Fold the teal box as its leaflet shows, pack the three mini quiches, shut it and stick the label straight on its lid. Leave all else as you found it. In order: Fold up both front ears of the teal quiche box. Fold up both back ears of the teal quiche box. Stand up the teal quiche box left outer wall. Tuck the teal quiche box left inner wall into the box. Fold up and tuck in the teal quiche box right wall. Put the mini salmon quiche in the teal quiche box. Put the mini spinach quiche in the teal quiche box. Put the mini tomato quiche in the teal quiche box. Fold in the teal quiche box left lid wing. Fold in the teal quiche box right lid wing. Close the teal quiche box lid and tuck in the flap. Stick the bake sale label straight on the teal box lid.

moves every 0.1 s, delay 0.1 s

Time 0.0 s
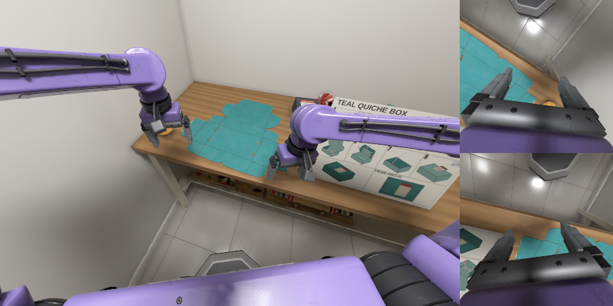C551 R542614317500600500401500488094e614544276 L453596335500600500401500488094e411520266

hold
Le509495497
Le523487492
Le537481487
Le546479485
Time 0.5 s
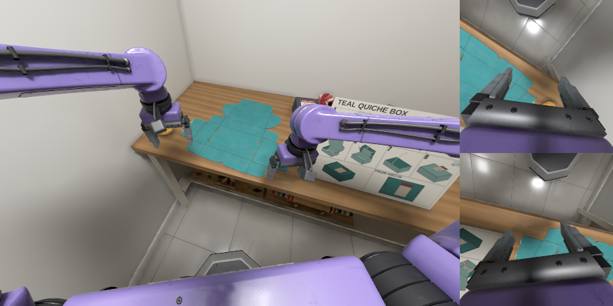C551 R543614317500600500401500488094e614544276 L453596335500600500401500489094e413518265

Le551481484
Le554485485
Le554489487
Le542494490
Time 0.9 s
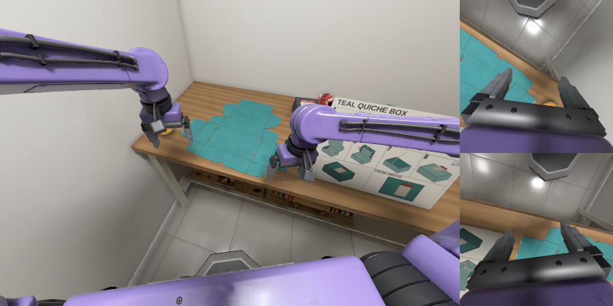C551 R542614317500600500401500489094e614544276 L453596335500600500401500489094e427512261

hold
hold
hold
hold
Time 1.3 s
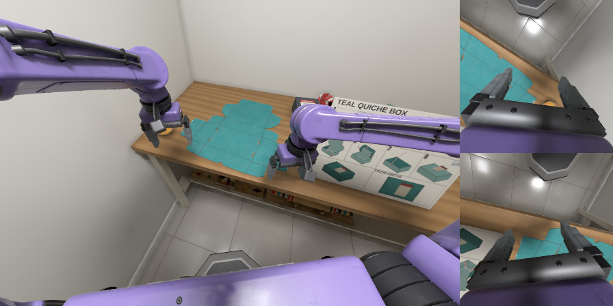C551 R542614317500600500401500488094e614544276 L453595335500600500401500489094e437511258

hold
hold
B502500502
B510500509
B524500523
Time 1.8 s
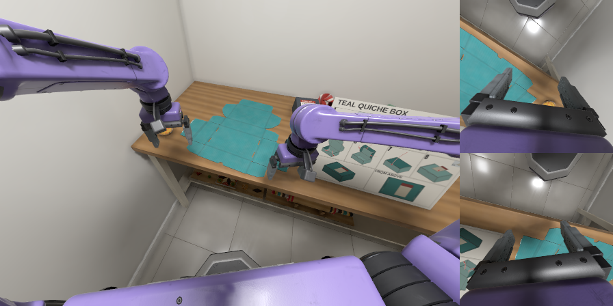C551 R542614318500600500401500489094e614544276 L453595335500600500401500489094e438511258

B539501537
R498502505 L497503505 B551502549
R497502505 B559503556
B562503558
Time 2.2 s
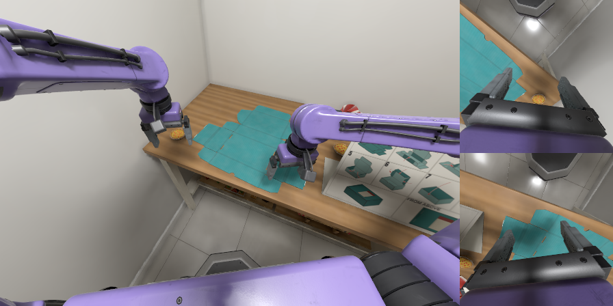C551 R542614318500600500401500489094e615544271 L453595335500600500401500488094e438511256

B560503555
B554503549
B544502541
B530501527
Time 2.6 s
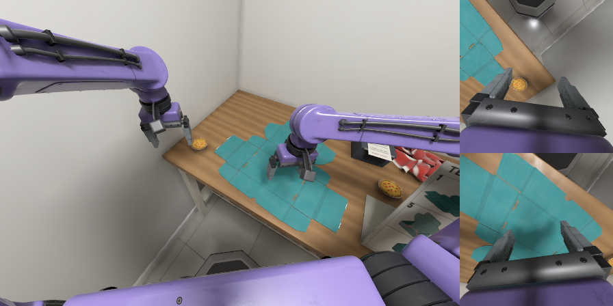C551 R542614317500600500401500488094e615544272 L452596335500600500401500489094e438511256

R501498497 B514501512
R502498495 L502497496 B503500499
L503497495 B497500486
B496501473
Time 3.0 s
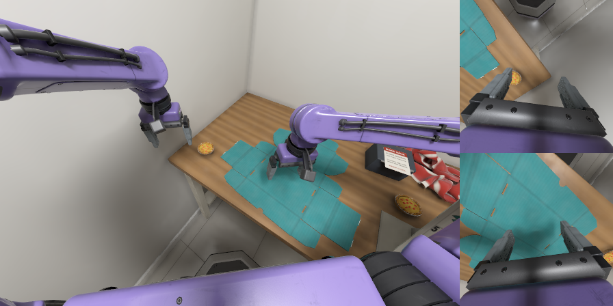C551 R542614317500600500401500489094e614544277 L453596335500600500401500489094e437511258

R501500501 B495501461
L501501502 B494501452
R502500500 B493501443
L502499499 B492501434
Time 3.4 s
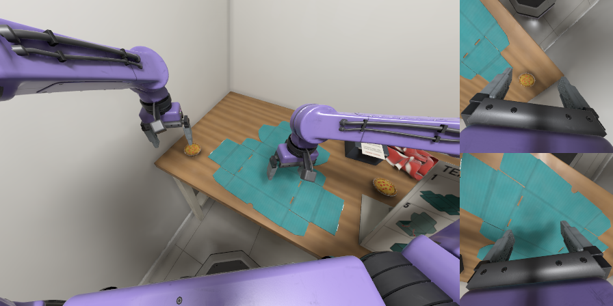C551 R543614317500600500401500489094e613544278 L453596335500600500401500489094e437511257

B491501427
B490501422
B490501420
B490501418
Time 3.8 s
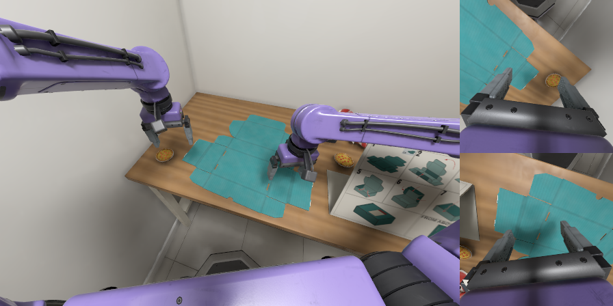C551 R543614317500600500401500489094e613544280 L453596335500600500401500488094e437511257

B490501419
B490501421
B491501425
B492501431
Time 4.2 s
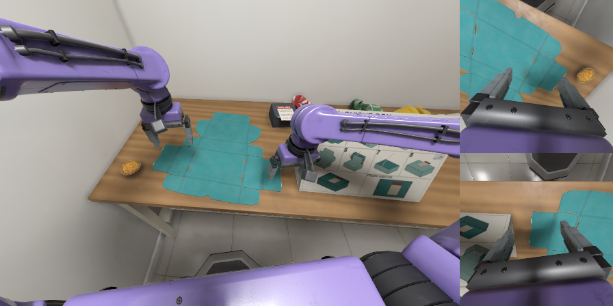C551 R543614317500600500401500489094e613544280 L453596335500600500401500489094e437511257

B492501439
B493501448
B495501458
B497501469
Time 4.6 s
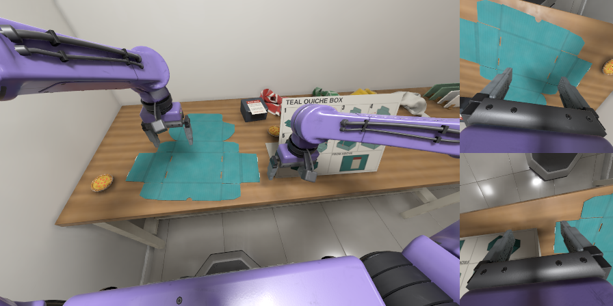C551 R543614317500600500401500488094e613544278 L453595335500600500401500489094e437511258

L498500500 B498501480
R498500501
hold
L498500500
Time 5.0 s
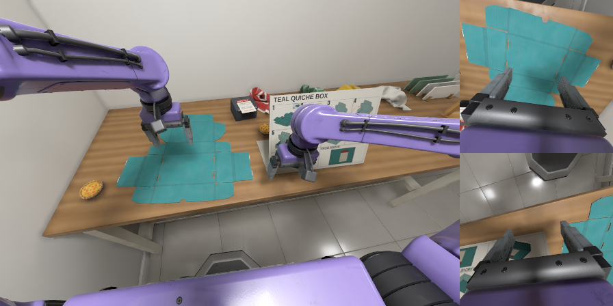C551 R543614317500600500401500488094e614544276 L453595335500600500401500489094e438511258

hold
hold
hold
R487501500500501501486 L487507496500501499486 B500500500
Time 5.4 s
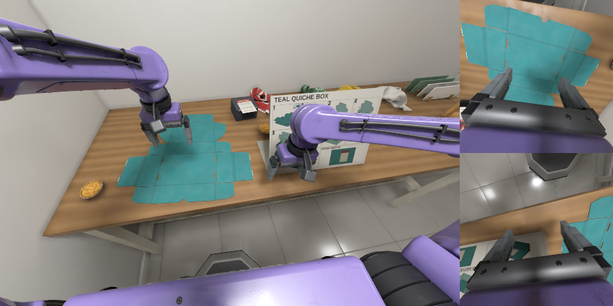C551 R542614317500600500401500489094e614544276 L453595335500600500401500489094e438511258

R473503499500501502472 L473515491500501498472
R456505499500502503500 L457524486500502497500
R444507499500502503486e459478532 L445531483500502497487
R435508500500502503500e450479536 L437536480500502497500
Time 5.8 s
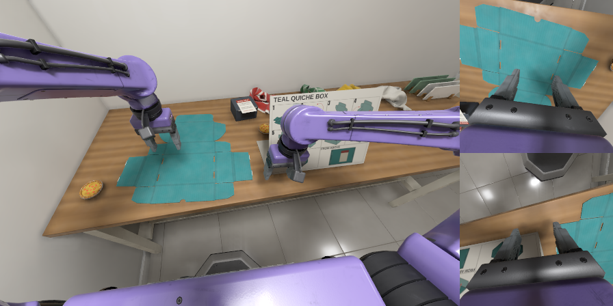C551 R534615317498600500401498490054e609540280 L445600333502600500401502490054e433510257

R430510499499502504492e444483538 L433540478500502497491
R428512499499502504500e439487537 L432543475500502497500
R428516498499502504500e438492535 L434547472500502497500
R436525498500502504500e443500532 L445551469501502497500
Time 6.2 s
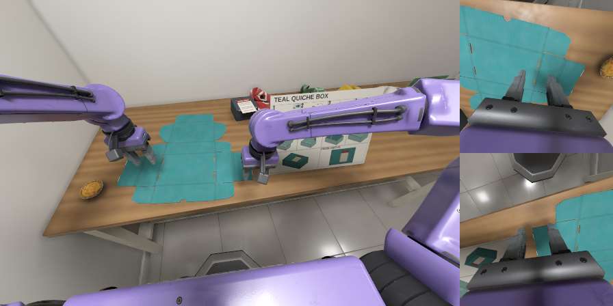C551 R514618317496600500400496492044e593534291 L425612326506600500400506492044e421511256

R448535499500502504500e452508529 L458554466500502497500
R466542499e465513524 L475552466
R482542500500501503500e477515519 L489546469500501499500
R494531500 L497531478
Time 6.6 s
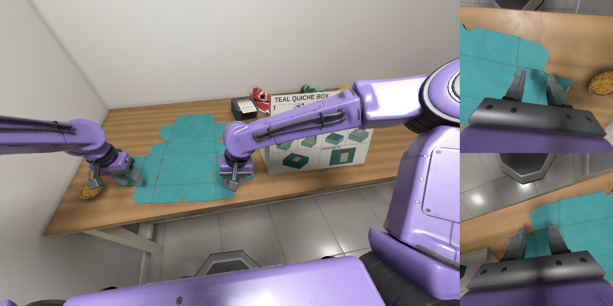C551 R499628317493600499400493494044e577535300 L412628316509600500401509494044e410515256

R499518500 L500517487
hold
hold
hold
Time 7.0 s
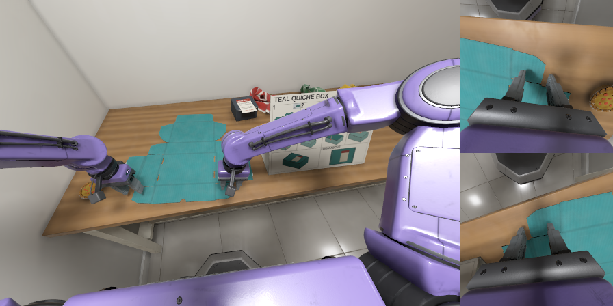C551 R498634317491600499401491494044e574537303 L411634312509600501401509494044e408516257

hold
R500509499 L501509499
R499517498 L502518498500500501500
R497520498 L503520498
R495515499 L505516499
